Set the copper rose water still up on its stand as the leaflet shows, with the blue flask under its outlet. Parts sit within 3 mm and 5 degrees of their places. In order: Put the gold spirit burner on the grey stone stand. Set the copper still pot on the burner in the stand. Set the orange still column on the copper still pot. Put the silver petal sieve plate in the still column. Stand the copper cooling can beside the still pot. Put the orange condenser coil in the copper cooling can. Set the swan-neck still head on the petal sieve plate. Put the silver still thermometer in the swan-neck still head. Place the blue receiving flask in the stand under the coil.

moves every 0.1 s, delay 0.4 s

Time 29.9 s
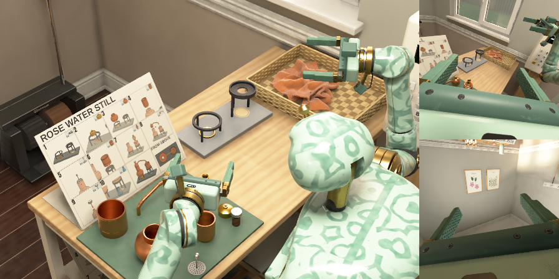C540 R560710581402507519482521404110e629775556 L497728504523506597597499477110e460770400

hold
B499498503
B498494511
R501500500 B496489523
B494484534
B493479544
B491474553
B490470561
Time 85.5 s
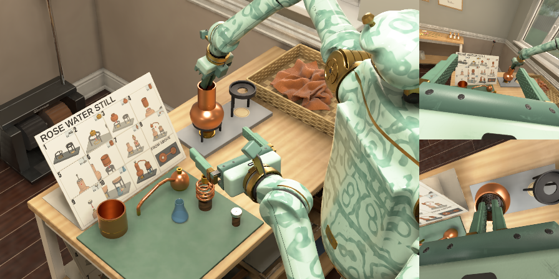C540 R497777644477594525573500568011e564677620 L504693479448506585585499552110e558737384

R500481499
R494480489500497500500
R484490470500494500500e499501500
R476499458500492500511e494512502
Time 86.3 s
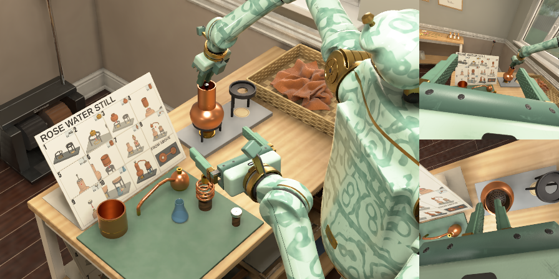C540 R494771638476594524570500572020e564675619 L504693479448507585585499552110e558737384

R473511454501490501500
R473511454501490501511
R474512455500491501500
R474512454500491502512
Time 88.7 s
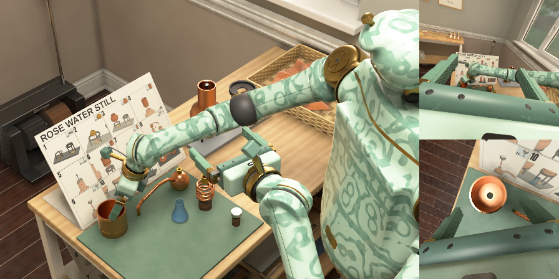C540 R438802540461592505512500599106e523743571 L504693479448507585585499552110e558737384

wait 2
R497508500
R493516500
R490520500500499501500
R490521501
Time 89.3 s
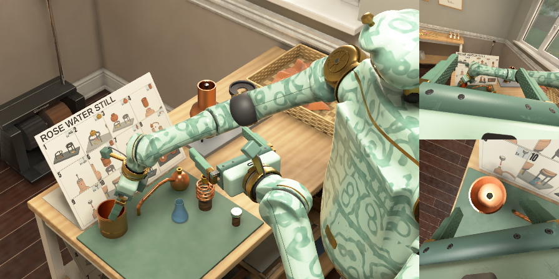C540 R438802540461592505512500599106e523743571 L504693479448507585585499552110e558737384

R492520502
R493517501
R494514501
R495510501
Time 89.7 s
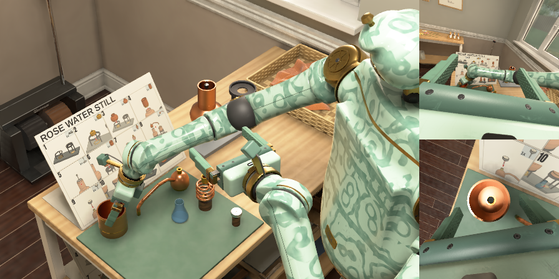C540 R434809540460592504511500599106e522744567 L504693479448507585585499552110e558737384

R497505500
hold
hold
hold
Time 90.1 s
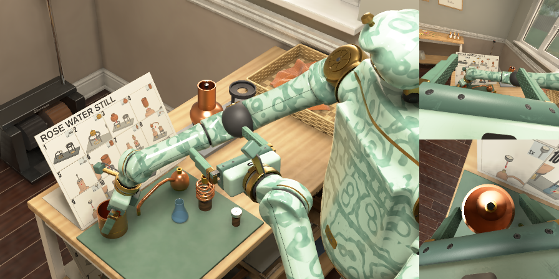C540 R431816540460592504511500599106e519743559 L504693479448507585585499552110e558737384

hold
R501500501500500500460
R501500501500500500460
R500499500500500500460
R500499500500500500490
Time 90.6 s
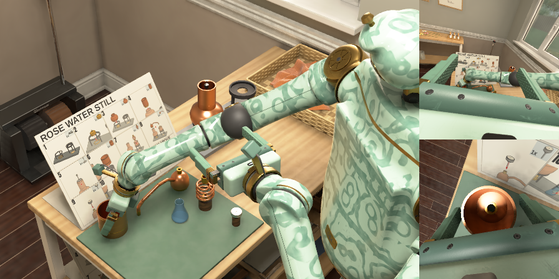C540 R431817540460592504511500599106e518743557 L504693479448507585585499552110e558737384

R503493498500501500490
R508481497500503500490
R516471498500507500500e510503528
R525463501500510500500
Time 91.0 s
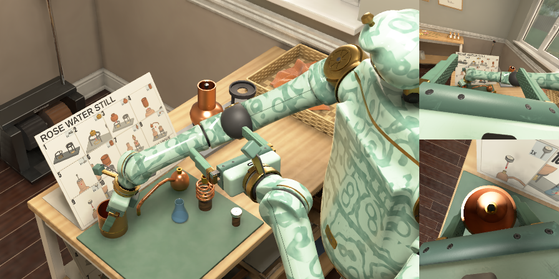C540 R431817540460592505511500599078e518743557 L504693479448507585585499552110e558737384

R532461506500511500500
R535463513500512500500
R537467519500513499500
R537470523500513499500
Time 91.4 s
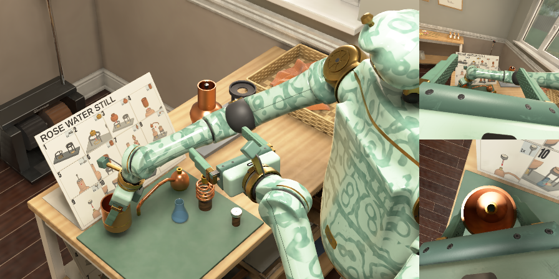C540 R436808540460591508519500598078e521744565 L504693479448507585585499552110e558737384

R537473527500512499500
R537476530500512499500
R537478533500513500500
R537481535501513500500
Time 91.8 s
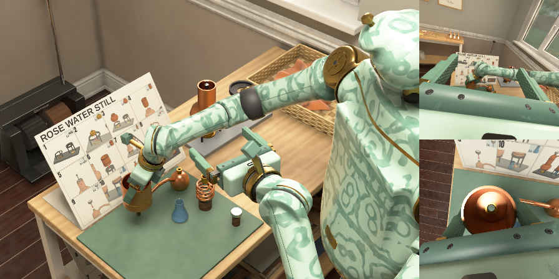C540 R449794545462591514534500594078e529745580 L504693479448506585585499552110e558737384

R537483536500513499500
R536484537500513499500
R536485539500513499500
R535487540500513499500
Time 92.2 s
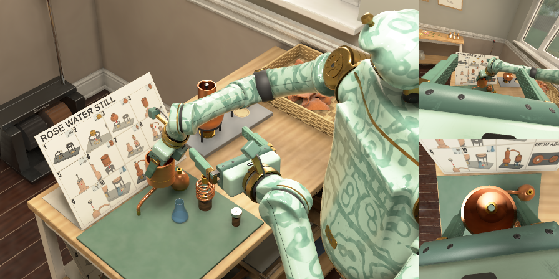C540 R467783560465591521552501585078e538741595 L504693479448506585585499552110e558737384

R534488541500513499500
R534489541501512499500
R533490541501512499500e511404511
R532491541500512500500e507406497
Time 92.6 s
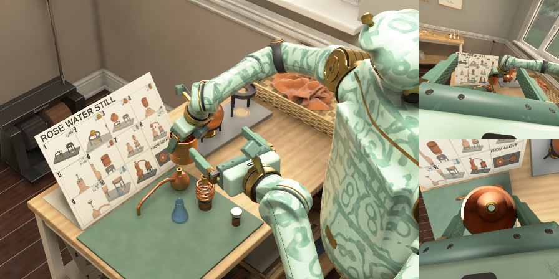C540 R480777574469591526566501575078e549728610 L504693479448506585585499552110e558737384

R532491543500513500500e512424491
R532491544500513499500
R531494545500513500500
R529495545500512500500
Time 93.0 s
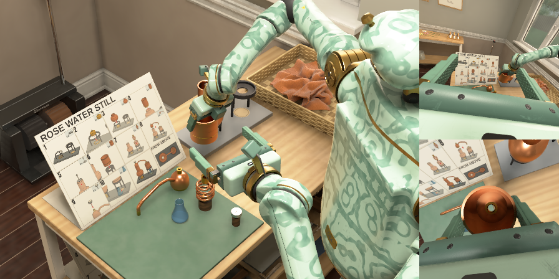C540 R495773592475591532578500562078e557695620 L504693479448507585585499552110e558737384

R529497545500512499500
R528498545500512499500
R526499545501512500500
R526501547501513500500
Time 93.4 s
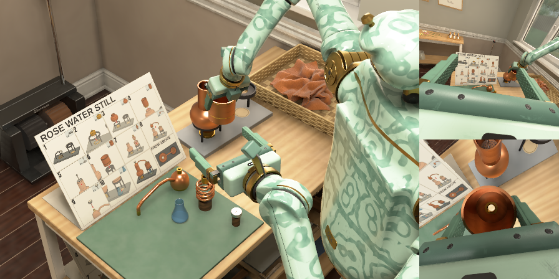C540 R509770614482591536590500544078e563668616 L504693479448506585585499552110e558737384

R524503547500513500500
R522505547500512500500
R519508547501512500500
R515511548501512500500
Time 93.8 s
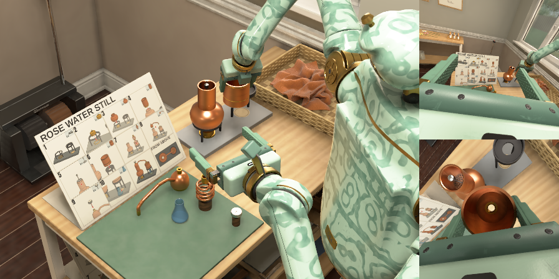C540 R521770634489591539596500527078e569661614 L504693479448507585585499552110e558737384

R508515546501509500500
R501519544501505500500
R494521535
R489519523500500500500
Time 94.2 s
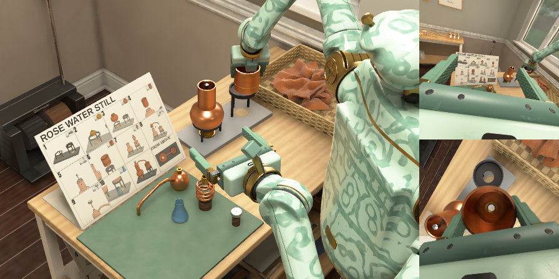C540 R529773652496592540599500510078e569662615 L504693479448507585585499552110e558737384

R490513512
hold
hold
R500499498
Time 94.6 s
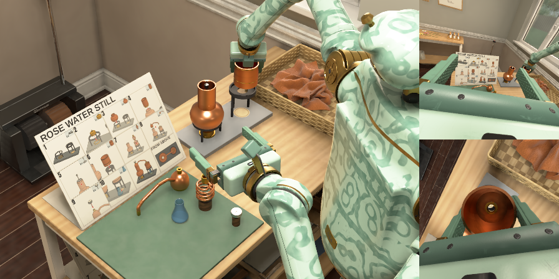C540 R529782672500591541600500501078e566675619 L504693479448507585585499552110e558737384

hold
hold
hold
R499499499
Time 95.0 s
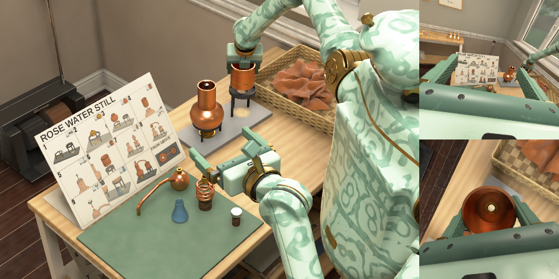C540 R527784674500591541600500501078e565680621 L504693479448507585585499552110e558737384

hold
hold
hold
R502503500
R503506500
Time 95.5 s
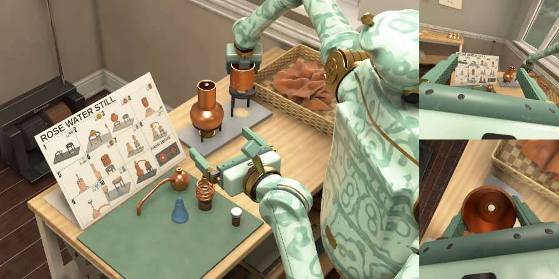C540 R527784674500591541600500501078e565680621 L504693479448507585585499552110e558737384

R503508501
R502508500
R501508500
R501506500
R501506500
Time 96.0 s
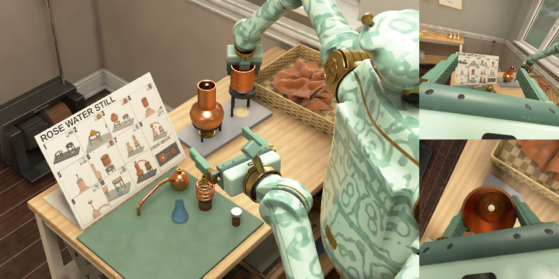C540 R527786674500591541600500501078e565681621 L504693479448507585585499552110e558737384

R501506500
R500504500
hold
hold
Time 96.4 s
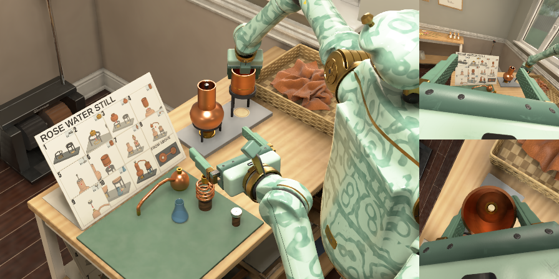C540 R528790674500591541600500501078e564684621 L504693479448507585585499552110e558737384

R500502500500500500521
hold
hold
hold
R501494499
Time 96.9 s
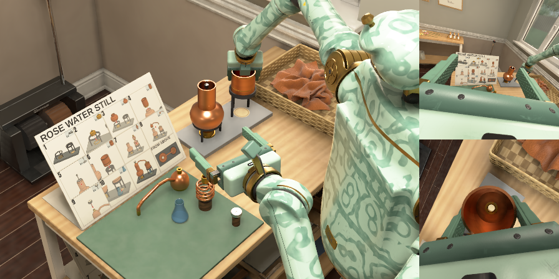C540 R528791674500591541600499501078e563686621 L504693479448507585585499552110e558737384

R501484496
R500475494
R500470493
R501471485500498500500
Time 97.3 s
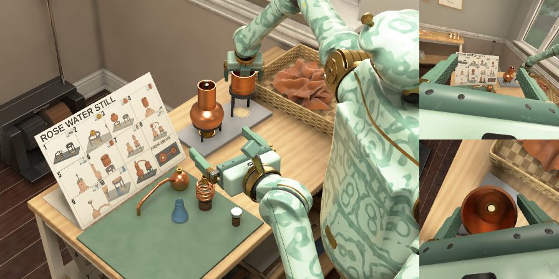C540 R528792674500591541600499501099e563686621 L504693479448507585585499552110e558737384

R501475471499494500500
R499483458499491500494e509472491
R494491451499490499500
R490497449498490499491
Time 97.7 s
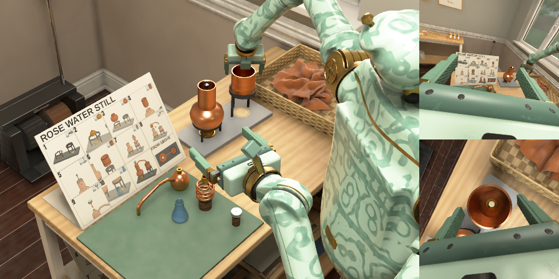C540 R528784673500591541600499501099e565677620 L504693479448507585585499552110e558737384

R489501449498490499500
R487503448498490499493
R487504448499490500500
R487504448499490500493
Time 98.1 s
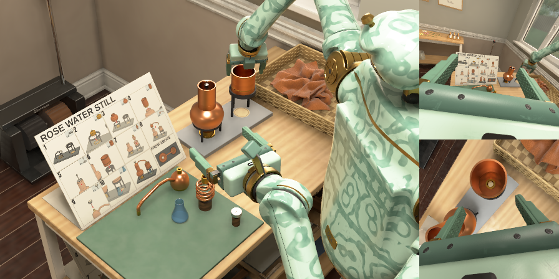C540 R527774656495592540599499513093e568665616 L504693479448506585585499552110e558737384

R486505449498490499500
R486506450498490499493
R485507450499490500500e491524508
R485507450499490500493e490531509
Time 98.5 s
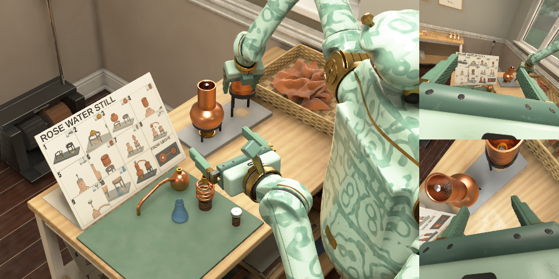C540 R522775636491592537597498526079e568664615 L504693479448507585585499552110e558737384

R485507451498490500500
R485508451498490500493
R485509450499490499500
R485510450499490499497
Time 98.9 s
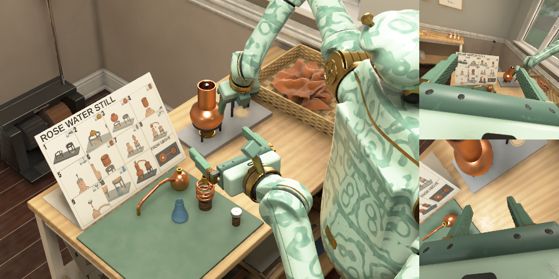C540 R517777614487593534591498540065e564671618 L504693479448507585585499552110e558737384

R484510451499490500500
R484511453499490500500
R484513454499492500500
R486513460500495501500
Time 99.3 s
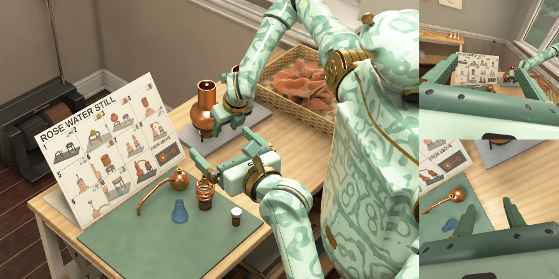C540 R510781589482594530583499555051e558691621 L504693479448507585585499552110e558737384

R490513472
R494510484
R498505494
hold
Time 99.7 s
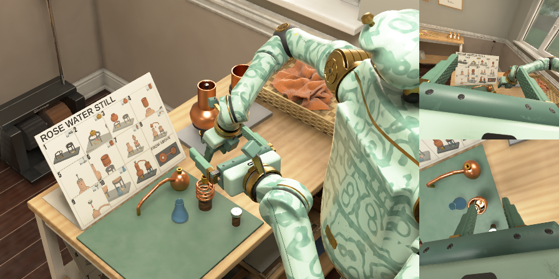C540 R503786568479595525575499566048e553722615 L504693479448507585585499552110e558737384

hold
hold
hold
hold
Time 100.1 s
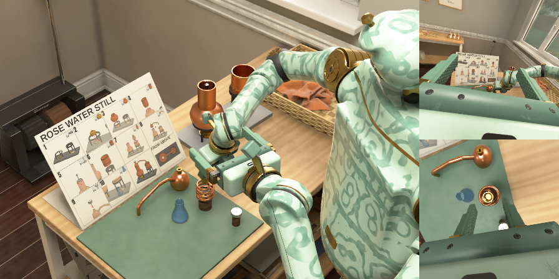C540 R500790560478594525574499568048e549733608 L504693479448507585585499552110e558737384

R501499501
hold
hold
hold
R497507502
